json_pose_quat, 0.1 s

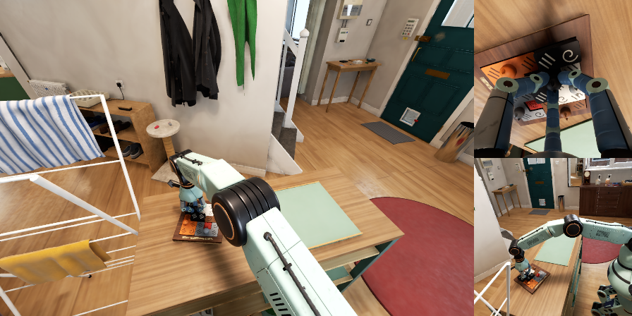R 551 374 874, 1 -2 -100, 62 -78 2, 15, tips 0 -14 146, 13 8 146, -14 8 147. Base. Camera 59 208 1532, 78 -2 -62, -2 -100 0
{"arm": {"position": [0.551, 0.374, 0.874], "rotation": [0.009, 0.945, 0.328, 0.004], "gripper": 0.015, "thumb": [0.000, -0.014, 0.146], "index": [0.013, 0.008, 0.146], "middle": [-0.014, 0.008, 0.147]}, "base": [0.000, 0.000, 0.000]}

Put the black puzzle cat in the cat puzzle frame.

{"arm": {"position": [0.551, 0.374, 0.869], "rotation": [0.011, 0.945, 0.328, 0.005], "gripper": 0.018, "thumb": [0.000, 0.010, 0.131], "index": [-0.018, -0.011, 0.121], "middle": [0.019, -0.010, 0.121]}}
